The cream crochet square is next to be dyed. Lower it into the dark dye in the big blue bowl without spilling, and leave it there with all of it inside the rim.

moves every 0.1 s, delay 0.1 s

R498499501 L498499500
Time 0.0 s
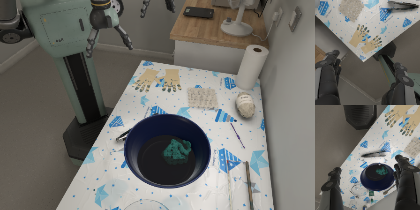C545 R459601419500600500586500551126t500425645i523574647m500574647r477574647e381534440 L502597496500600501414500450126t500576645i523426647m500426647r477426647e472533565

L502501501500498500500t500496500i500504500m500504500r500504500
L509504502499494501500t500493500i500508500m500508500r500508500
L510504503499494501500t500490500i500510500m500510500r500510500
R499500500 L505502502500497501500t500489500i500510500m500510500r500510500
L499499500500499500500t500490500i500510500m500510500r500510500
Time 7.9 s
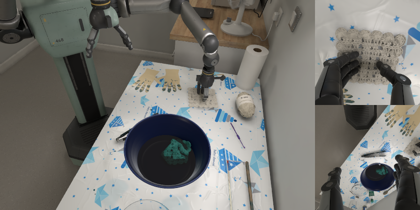C545 R458600419500600500586500551126t500425645i523574647m500574647r477574647e381534440 L565697463500600501497501400039t500529645i523472646m500472646r477472646e528597519

Lt500495500i500504500m500504500r500504500
Li500504500
Lt500496500i500504500m500504500r500504500
Lt500496501i500504501r500504501
Lt500496501i500504501m500503501
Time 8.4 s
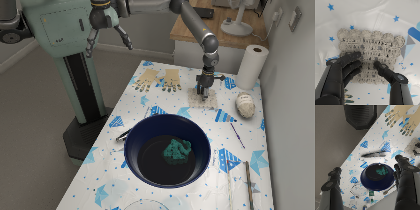C545 R458600419499600500586500551126t500425645i523574647m500574647r477574647e381534440 L565697463500600501497501400029t500524645i523478646m500477646r477477646e528597519

Lt500496501i500504501m500503501r500504501
Lt500494500i500505500m500503501r500504500
Lt500494499i500505500m500504500r500505500
Lt500494499i500505500m500505500r500505500
L499502501t500494500i500505500
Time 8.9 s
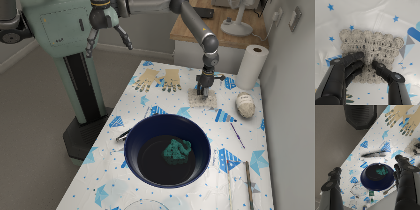C545 R458600419500600500586500551126t500425645i523574647m500574647r477574647e381534440 L565697462500600501497501400018t500518645i523484647m500482646r477482646e528597519

L499494501i500505500m500504500r500504500
L498484500t500496500i500505500m500504500r500504500
L497470498t500497500m500504500r500504500
L495458495m500504500r500504500
L493451491t500495498i500502499m500502499r500501499
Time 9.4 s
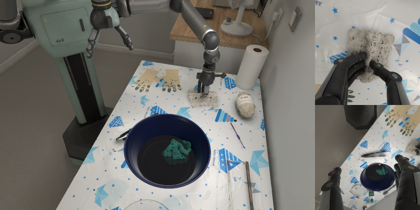C545 R459601419499600500586500551126t500425645i523574647m500574647r477574647e381534440 L565689462500600500497500400009t500513645i523490647m500487647r477488646e527593521

L490449487t500486494i500507498m500506498r500505498
L488451482t500479490i500510496m500510496r500509497e493474485
L488457480t500482491r500507497e491471480
L489467482t500485493i500505498m500510497r500504499e491476481
L491478487t500489495i500502499m500510497e493484484
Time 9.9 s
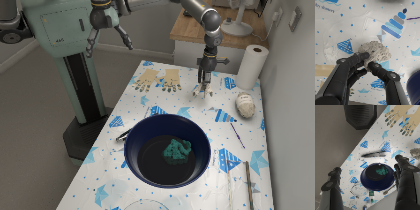C545 R459600419499600500586500551126t500425645i523574647m500574647r477574647e381534440 L560664453501600500497500400005t500508644i523496644m500485647r477496644e524579515

L495488493t500491496i500501500m500509498r500498501e496492489
Lt500493497i500500501m500508498r500498501e498497494
Lt500495498i500499501r500497501
Lt500496498m500507498
Lt500497499i500498500m500506498r500498501
